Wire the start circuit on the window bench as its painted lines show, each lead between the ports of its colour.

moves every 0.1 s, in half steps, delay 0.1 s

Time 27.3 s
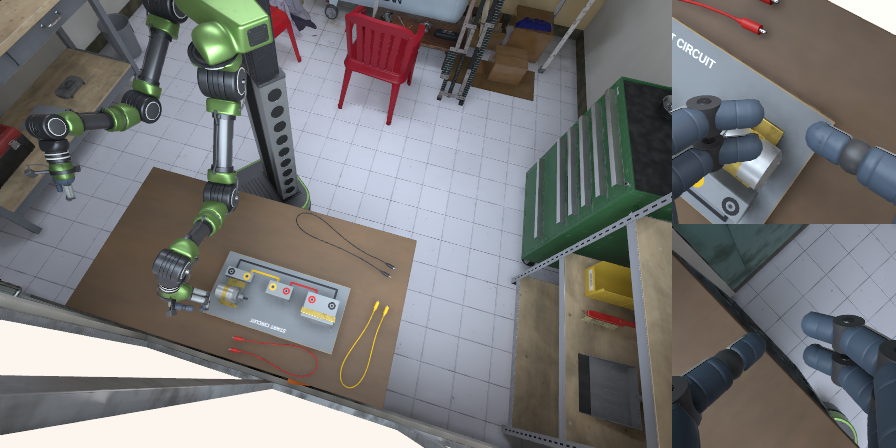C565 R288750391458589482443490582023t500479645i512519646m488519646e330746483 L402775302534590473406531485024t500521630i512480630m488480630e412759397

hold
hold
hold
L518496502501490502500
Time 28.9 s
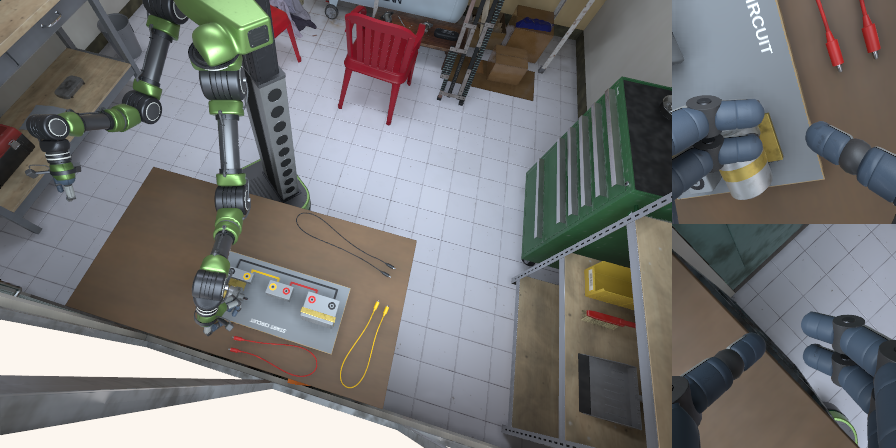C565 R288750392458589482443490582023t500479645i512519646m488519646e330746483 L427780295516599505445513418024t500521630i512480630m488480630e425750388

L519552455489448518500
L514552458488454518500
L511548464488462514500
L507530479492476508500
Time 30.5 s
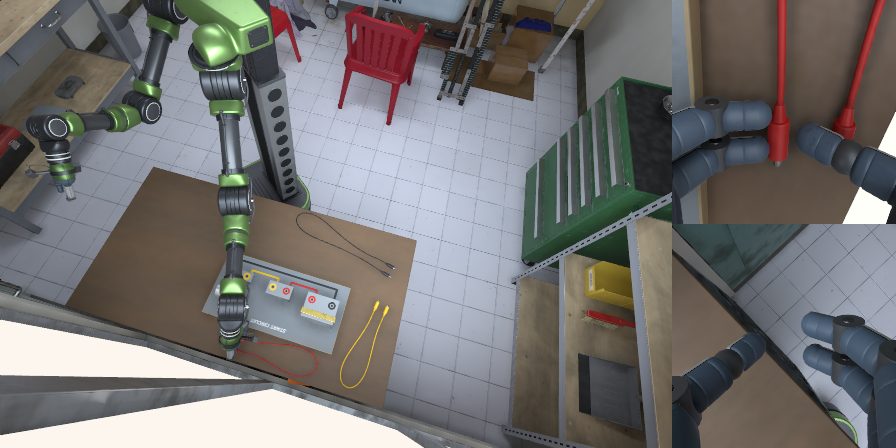C565 R288750392458589482443490582023t500479645i512519646m488519646e330746483 L430809282500600500477499403012t500514627i512486629m488485629e428747386

Li500497502
Lt500502502i500497502m500499501
Lt500503502i500497502
Lt500499502i500502501m500503501
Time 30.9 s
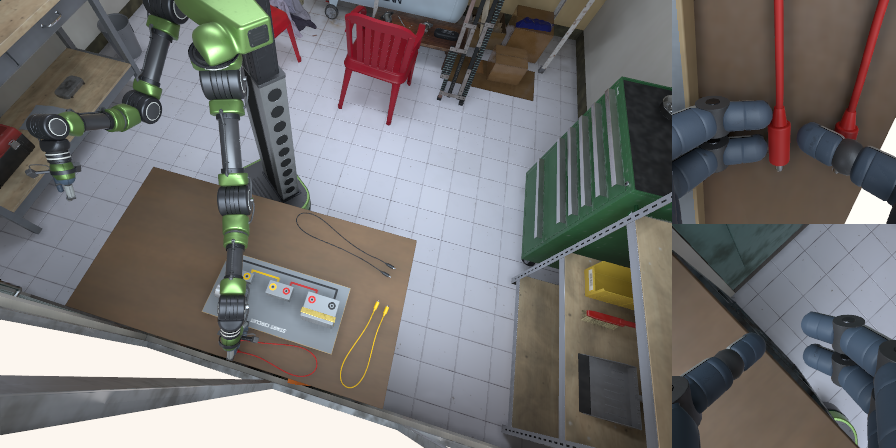C565 R288750392458589482443490582023t500479645i512519646m488519646e330746483 L429810282500600499477499403015t500516628i512485630m488483630e427747386

Lt500497502i500504501m500504501
Li500505500m500505500
Lt500496501i500505500m500505500
Lt500501501i500505500m500505500
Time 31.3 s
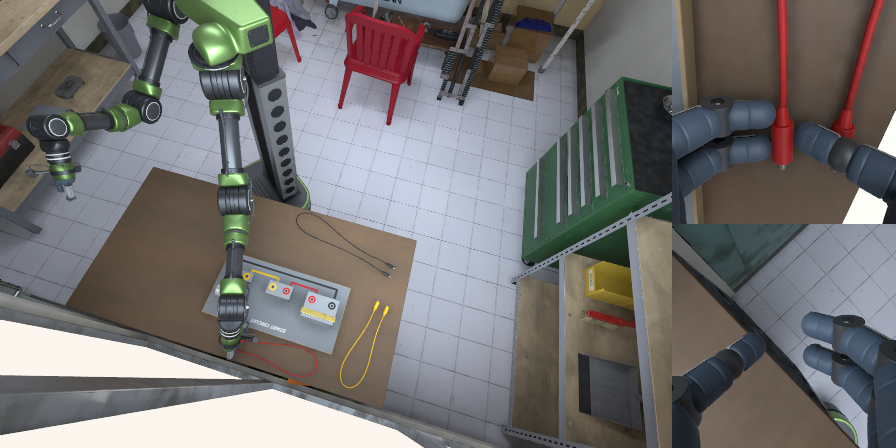C565 R288750392458589482443490582023t500479645i512519646m488519646e330746483 L429809282500600499477499403009t500514629i512488631m488487631e427747386

Lt500498499i500502499m500502499
Lt500493495i500505496m500505496
Lt500488492i500508494m500508494
Lt500488493
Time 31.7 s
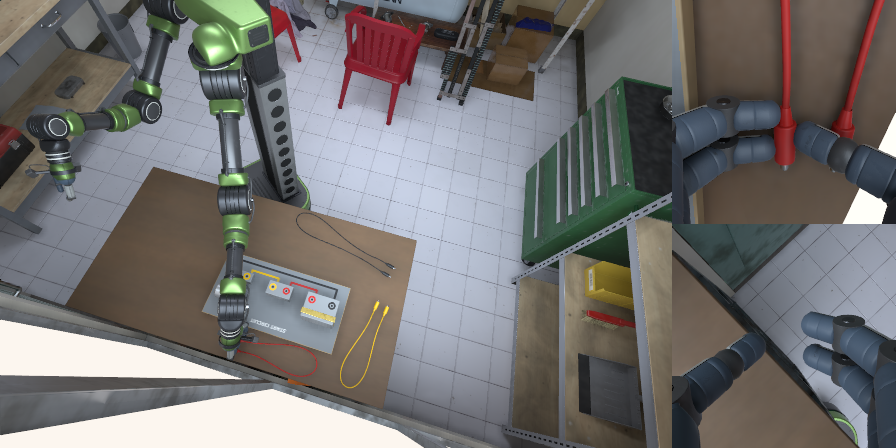C565 R288750392458589482443490582023t500479645i512519646m488519646e330746483 L429810282500600499477499403006t500513627i512490630m488489630e428747386

L501504506i500509496m500509496
hold
hold
L501492506
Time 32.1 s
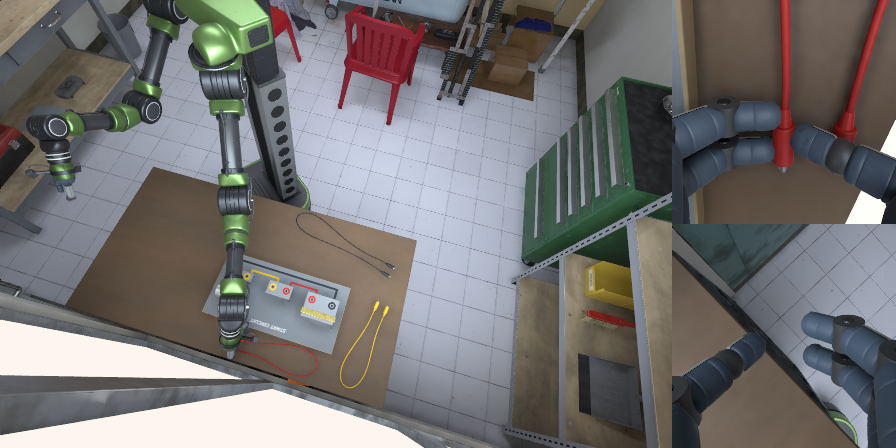C565 R288750392458589482443490582023t500479645i512519646m488519646e330746483 L429810282500600499477499403005t500512627i512490629m488489629e428747386

L501482506498500500500
L501468506486502499500
L501456506474506496500
L500448510463516493500
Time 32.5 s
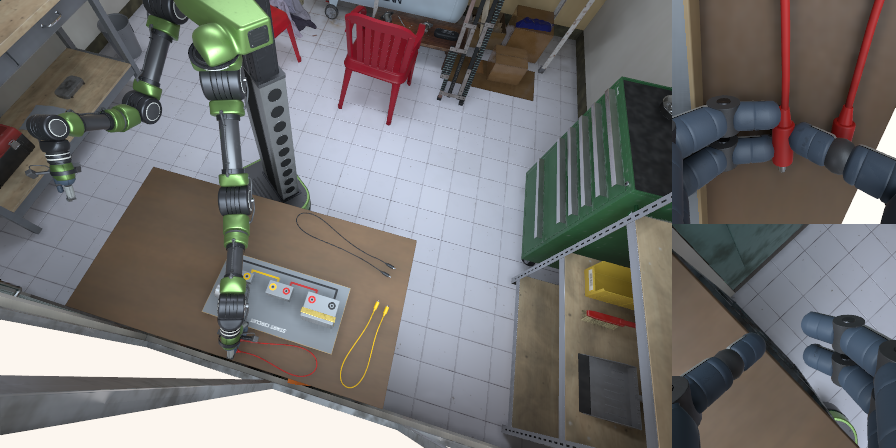C565 R288750391458589482443490582023t500479645i512519646m488519646e330746483 L429807282500600495476495403005t500511627i512490630m488488630e427753391

L500440508457524490500
L506434510454530487500
L516428512453532482500
L529424515452532478500
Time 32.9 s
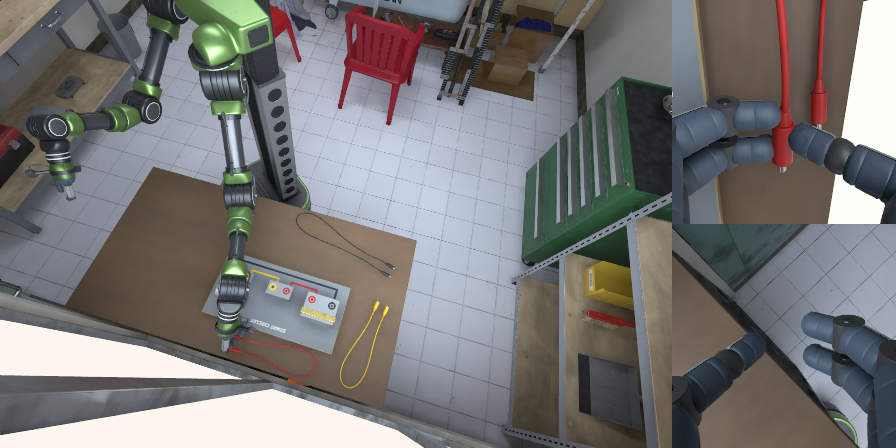C565 R288750392458589482443490582023t500479645i512519646m488519646e330746483 L430796283504595468461472412005t500511627i512490630m488488630e427764403

L538422520451530474500
L550422522452526470500
L558422522454524468500
L568424525455522464500
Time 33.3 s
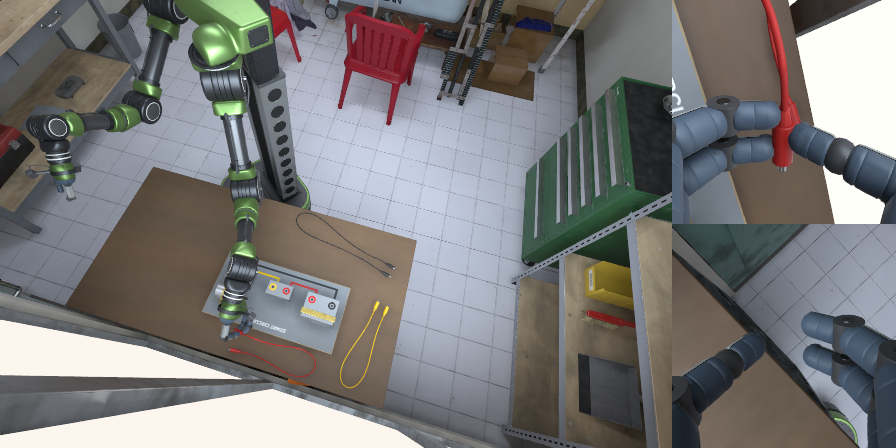C565 R288750392458589482443490582023t500479645i512519646m488519646e330746483 L437782285511580440441457432005t500511627i512490630m488488630e430772413

L574426526456520461500
L579430531459516457500
L584432535459514455500
L591440540462512454500
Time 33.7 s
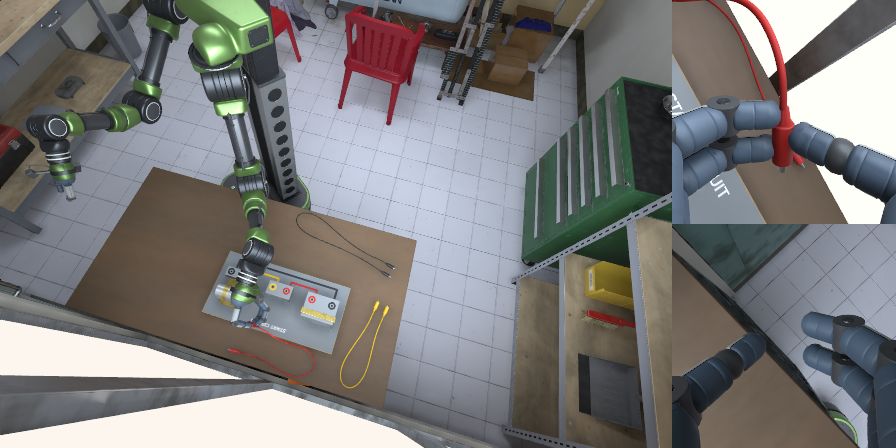C565 R288750392458589482443490582023t500479645i512519646m488519646e330746483 L451769289519557420423458452005t500511627i512490630m488488630e434776421

L598450546465512450500
L600462553467510449500
L603472558467508449500
L604486562469508449500
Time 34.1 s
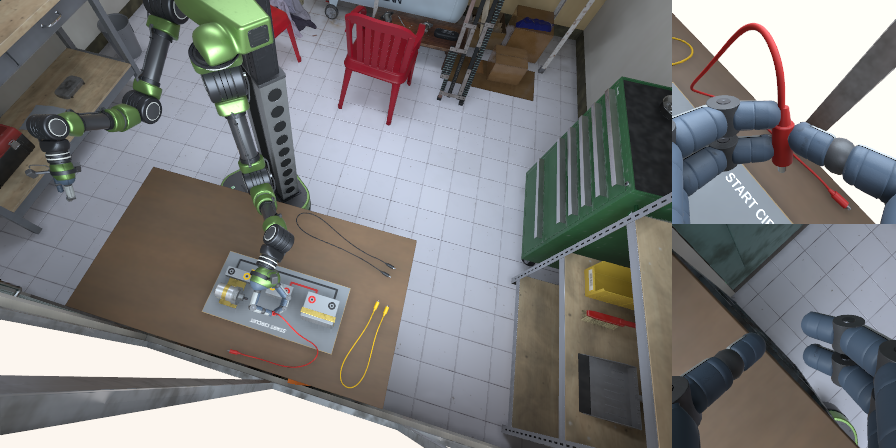C565 R288750392458589482443490582023t500479645i512519646m488519646e330746483 L468760297526531409410475465005t500511627i512490630m488488630e438778429

L606498563473506450500
L599520559476508453500
L586538552481508458500
L555556536487510470500
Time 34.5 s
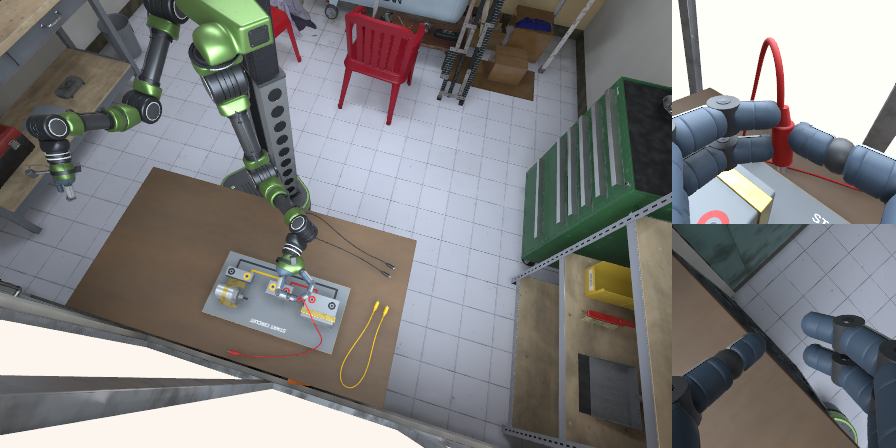C565 R288750392458589482443490582023t500479645i512519646m488519646e330746483 L487760308527507404404498472005t500511627i512490630m488488630e442780435

L526558519492510482500
L507542506496508491500
hold
hold
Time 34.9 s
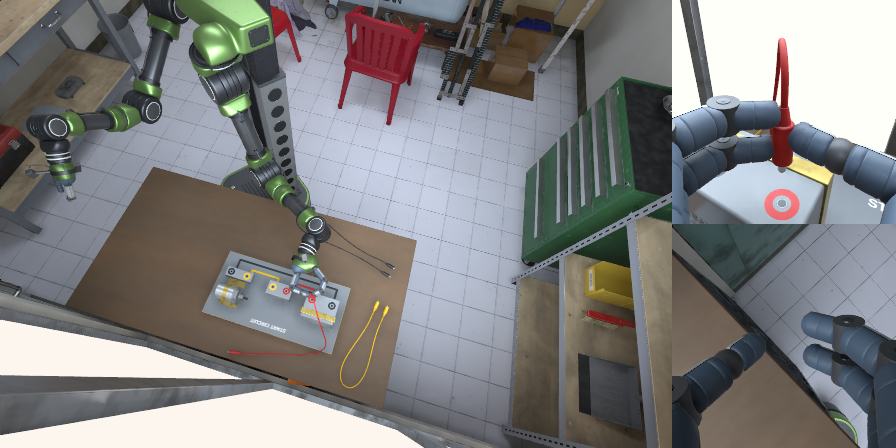C565 R288750392458589482443490582023t500479645i512519646m488519646e330746483 L492770311522500402403508478005t500511627i512490630m488488630e443780436

hold
hold
hold
hold
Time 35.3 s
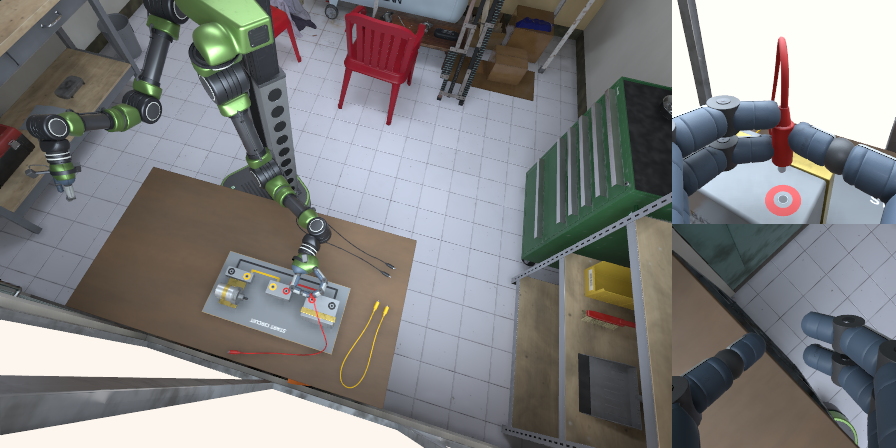C565 R288750392458589482443490582023t500479645i512519646m488519646e330746483 L492770311522500402403508478005t500511627i512490630m488488630e443780436

hold
hold
hold
hold
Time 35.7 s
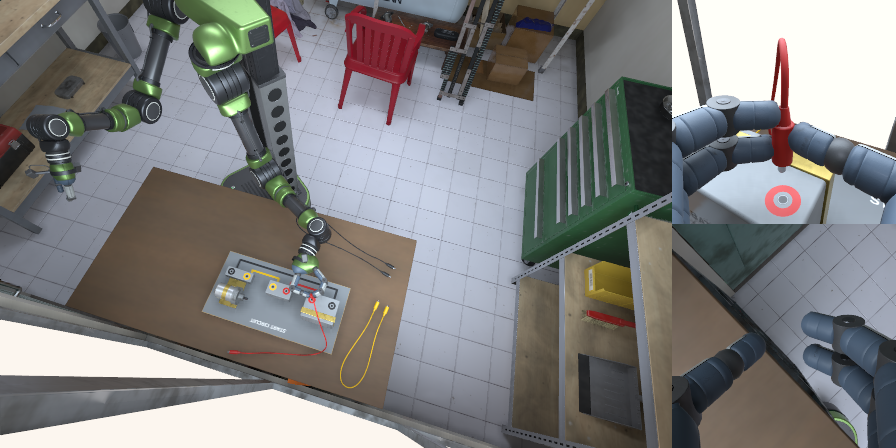C565 R288750392458589482443490582023t500479645i512519646m488519646e330746483 L492770310522500402403508478005t500511627i512490630m488488630e443780436

hold
hold
hold
hold
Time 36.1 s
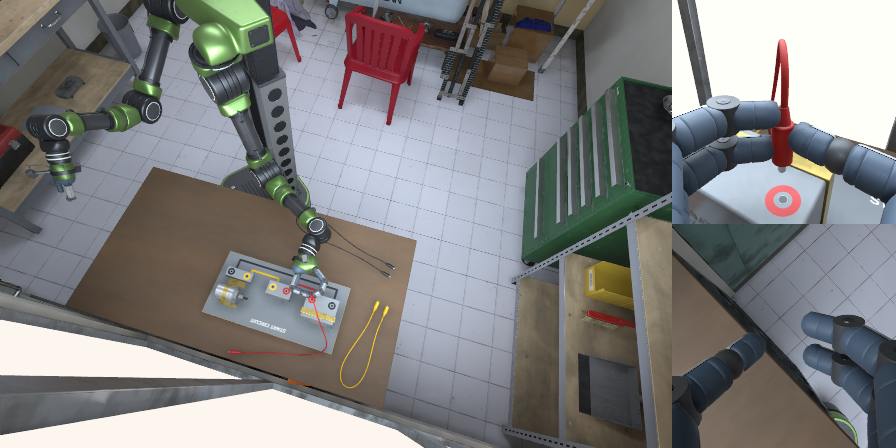C565 R288750392458589482443490582023t500479645i512519646m488519646e330746483 L492770310522500402403508478005t500511627i512490630m488488630e443780436

hold
hold
hold
hold
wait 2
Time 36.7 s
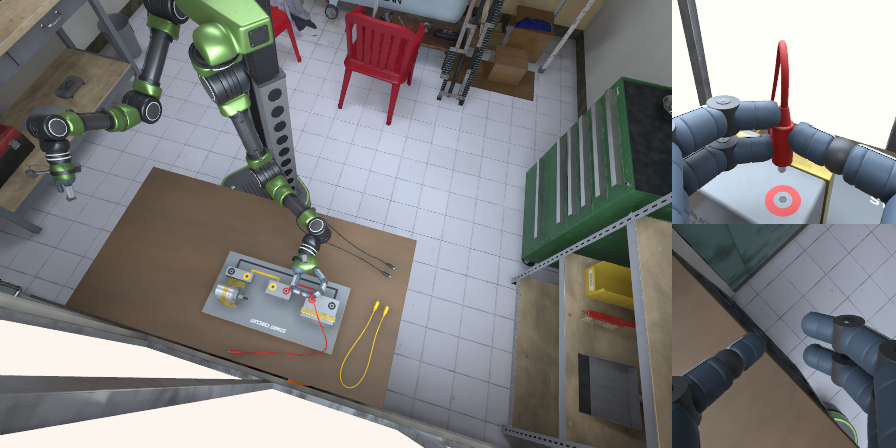C565 R288750392458589482443490582023t500479645i512519646m488519646e330746483 L492770310522500402403508478005t500511627i512490630m488488630e443780436

hold
hold
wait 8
L499516504497500503500
L500532502497500505500
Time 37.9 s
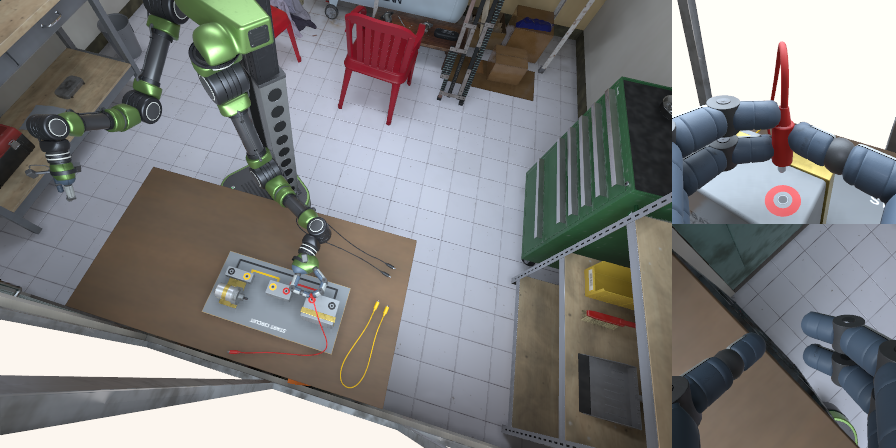C565 R288750392458589482443490582023t500479645i512519646m488519646e330746483 L492770310522500402403508478005t500511627i512490630m488488630e443780436

L501536502
L501526502
L501516504
L501512504
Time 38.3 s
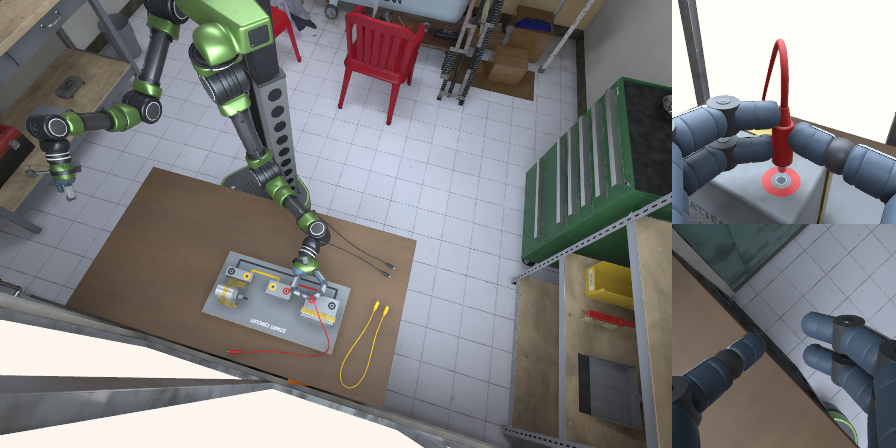C565 R288750392458589482443490582023t500479645i512519646m488519646e330746483 L492776310522499402403505478005t500511627i512490630m488488630e443780436

hold
hold
hold
L500500502
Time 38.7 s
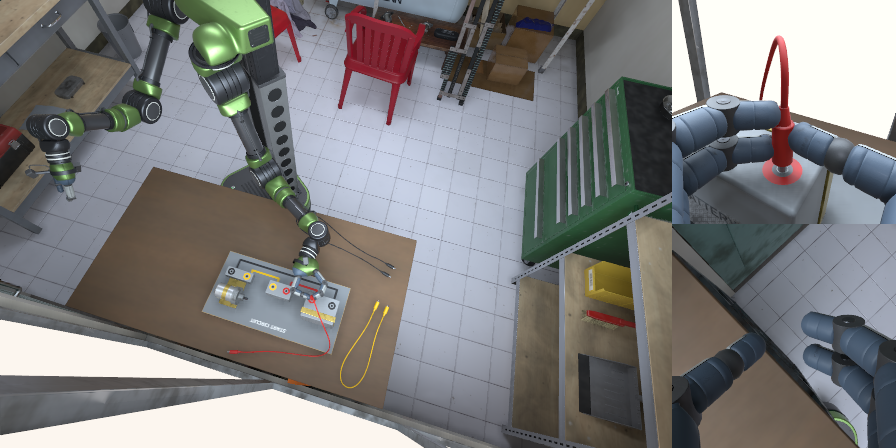C565 R288750392458589482443490582023t500479645i512519646m488519646e330746483 L492777311522499402403506478005t500511627i512490630m488488630e443780436

hold
L500504502
L501508502
L501514502
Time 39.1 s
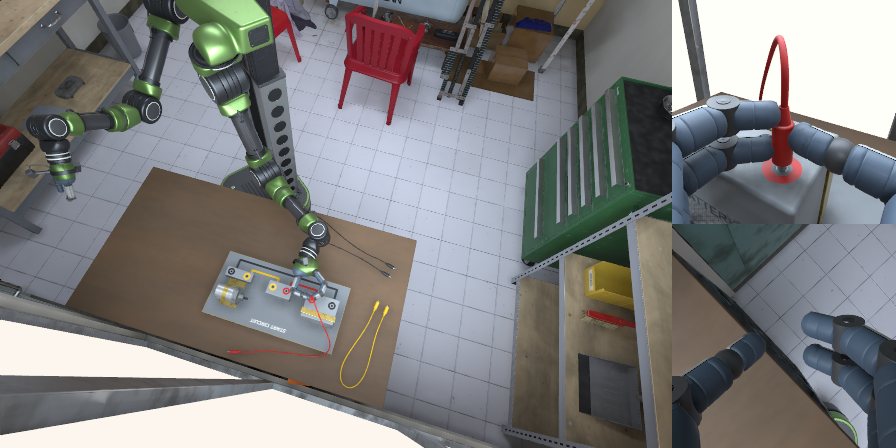C565 R288750392458589482443490582023t500479645i512519646m488519646e330746483 L492777310522499402403506478005t500511627i512490630m488488631e443780436

L501516502
L501518504
L501520504
hold
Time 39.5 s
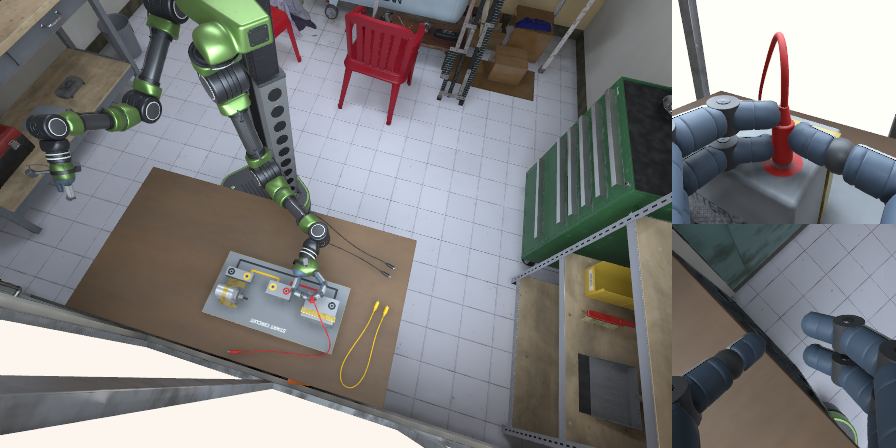C565 R288750392458589482443490582023t500479645i512519646m488519646e330746483 L492779311522498402403506478005t500511627i512490630m488488631e443780436

hold
hold
L500504502
L500500502
L501496502
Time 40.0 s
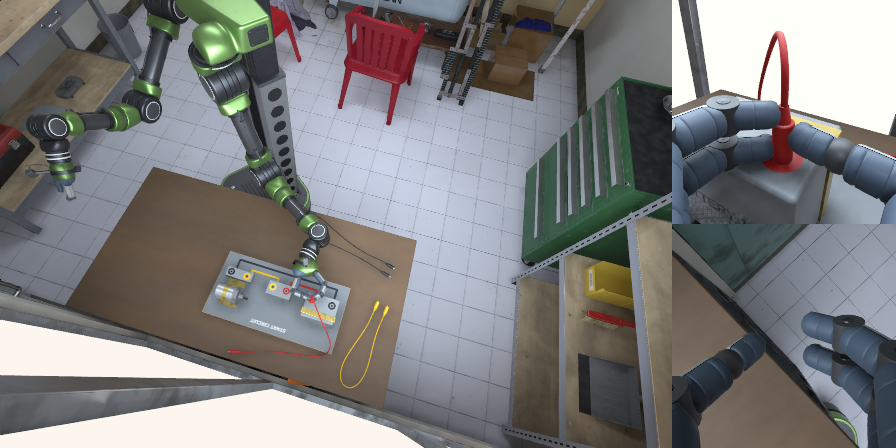C565 R288750392458589482443490582023t500479645i512519646m488519646e330746483 L492779310522499402403506478005t500511627i512490630m488488631e443780436

L501496502
hold
L501496504
hold
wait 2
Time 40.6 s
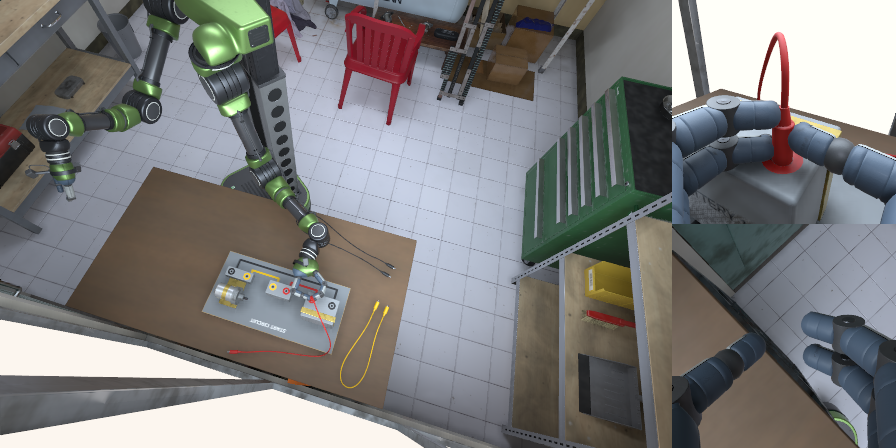C565 R288750392458589482443490582023t500479645i512519646m488519646e330746483 L492779310522499402403505478005t500511627i512490630m488488631e443780436

hold
hold
L501494502
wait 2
Lt500491495i500508495m500509495
Lt500498499i500502498m500503498
Lt500505502i500495500m500496500
Lt500508503i500492500m500494500
Lt500508503i500492501m500494500
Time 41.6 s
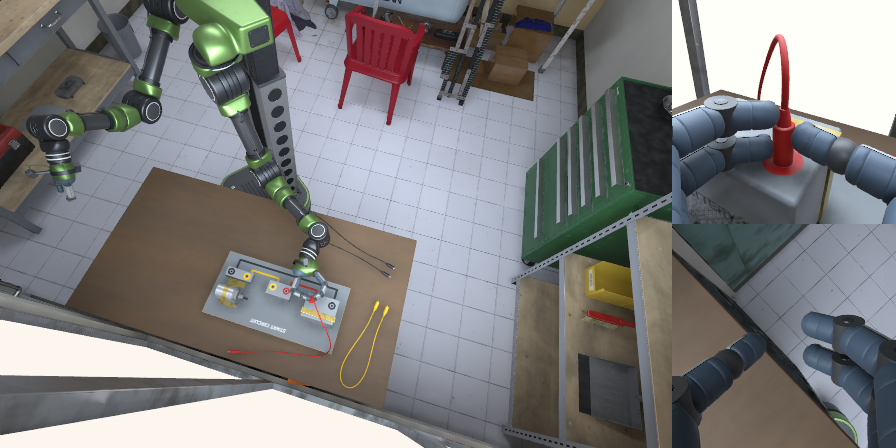C565 R288750392458589482443490582023t500479645i512519646m488519646e330746483 L492778310522499403403506478013t500515628i512486630m488485631e443780436

Li500496500
Lt500501500
hold
L498498510
L495496519
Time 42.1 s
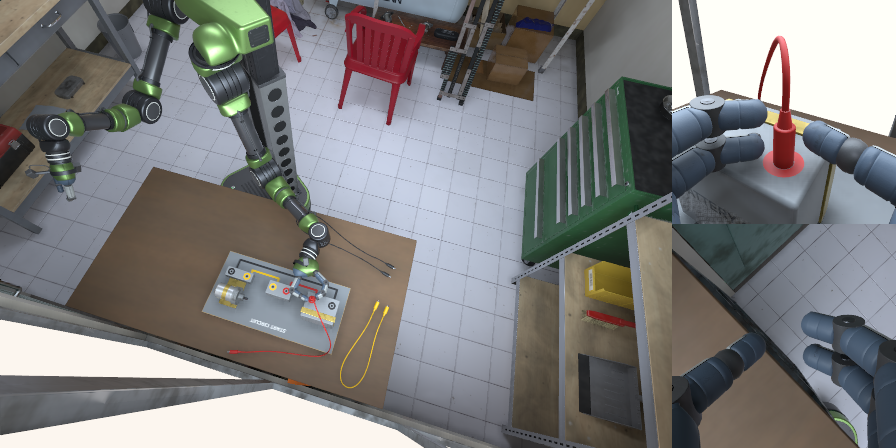C565 R288750392458589482443490582023t500479645i512519646m488519646e330746483 L492779311522499402403506478021t500520630i512482630m488481631e443780437

L493486537
L489470555
L480440559504498501500
L466408547510496502500m500501500
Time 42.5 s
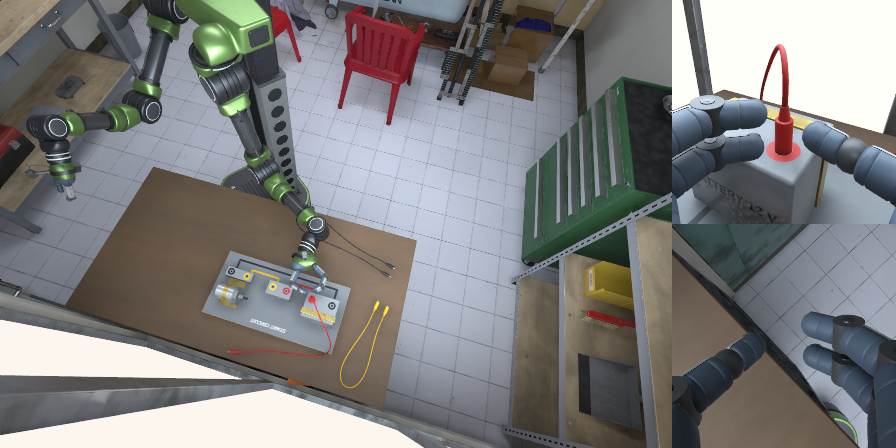C565 R288750392458589482443490582023t500479645i512519646m488519646e330746483 L490774318522500403403506478021t500519630i512482630m488481631e439782442

L439406533518494502500t500502500i500498500m500499500
L400440523524492502500
L373484504528490503500
L366518476530488503500m500499500
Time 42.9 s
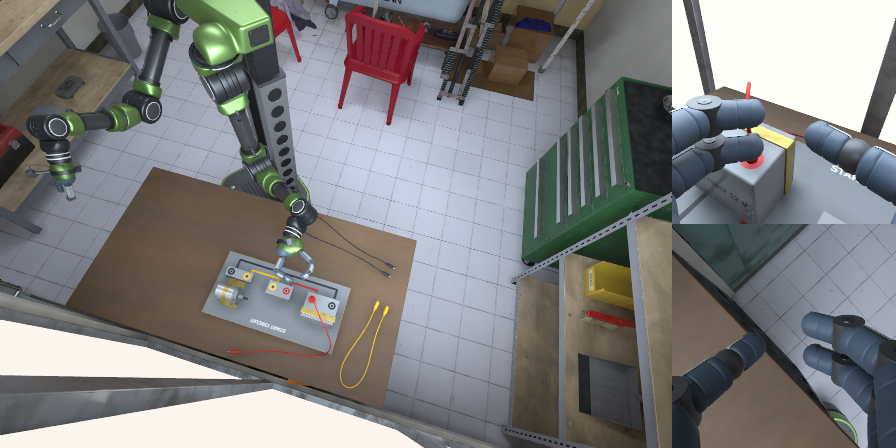C565 R288750392458589482443490582023t500479645i512519646m488519646e330746483 L474763323527514405404508474023t500521630i512480630m488481631e432784448

L378536444533488502500
L392548418533488500500
L407552401535486498500
L415554391536486496500
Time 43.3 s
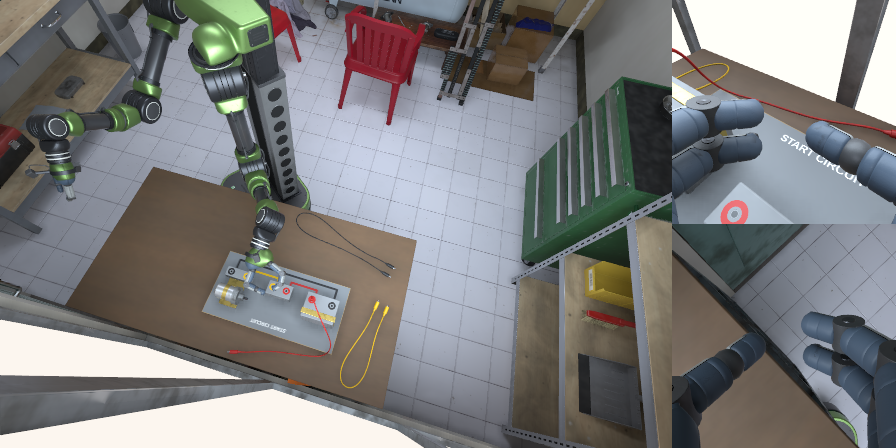C565 R288750392458589482443490582023t500479645i512519646m488519646e330746483 L454772309535533412406514468024t500521630i512480630m488480631e428783441

L420554386538484495500
L425556385539482493500
L429558386539482491500
L433562387540482489500
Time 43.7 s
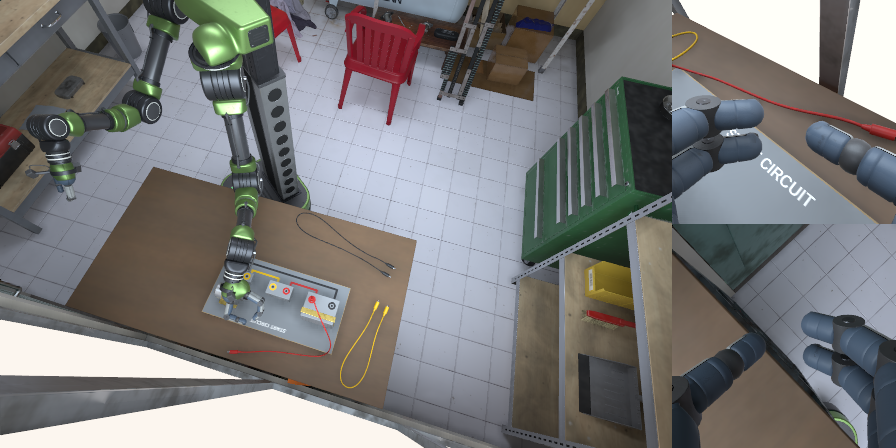C565 R288750392458589482443490582023t500479645i512519646m488519646e330746483 L440783288546550427411526462024t500521630i512480630m488480631e425775419

L443564402535484490500
L461564425529488491500
L480550454518492494500
L494528480
